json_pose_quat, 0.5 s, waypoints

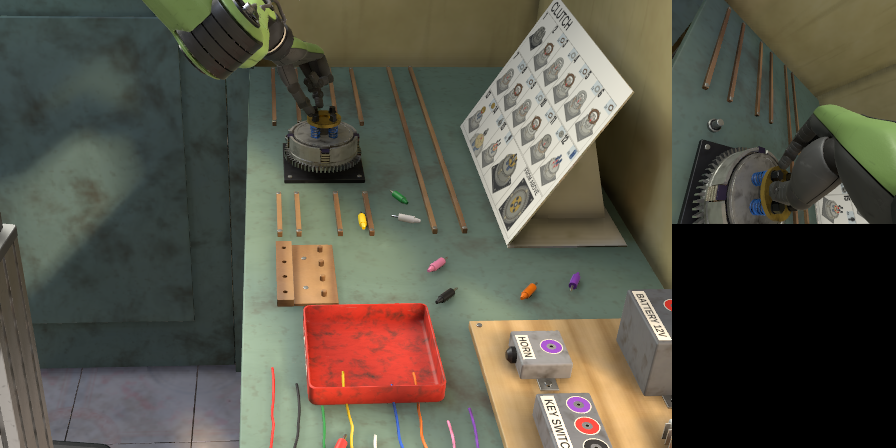R 386 -498 109, -12 -38 -92, 93 -36 3, 8, tips 15 30 124, 15 63 125, 6 44 74, -10 40 66. Base. Camera -1140 -619 814, 85 4 -53, 7 -100 3
{"arm": {"position": [0.386, -0.498, 0.109], "rotation": [0.129, 0.810, 0.549, -0.159], "gripper": 0.008, "thumb": [0.015, 0.030, 0.124], "index": [0.015, 0.063, 0.125], "middle": [0.006, 0.044, 0.074], "ring": [-0.010, 0.040, 0.066]}, "base": [0.000, 0.000, 0.000]}

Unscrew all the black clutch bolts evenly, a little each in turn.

{"arm": {"position": [0.385, -0.499, 0.122], "rotation": [0.121, 0.839, 0.509, -0.148], "gripper": 0.009, "index": [0.015, 0.064, 0.125], "ring": [-0.010, 0.040, 0.067]}}
